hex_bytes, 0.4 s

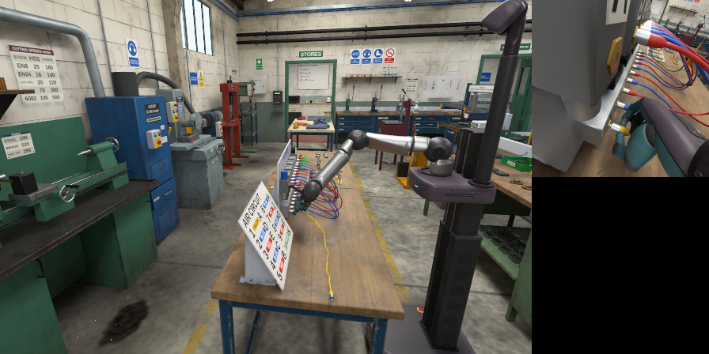R 134 650 1383, -40 91 9, 20 0 98, 0, tips 17 36 105, 18 58 108, 6 45 63, -10 43 56, -22 42 51. Base. Camera 709, -1 31 95, 100 2 0

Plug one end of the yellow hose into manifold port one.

8417F680F800800800FFF800800800800800800800800800800800800800800800800800800
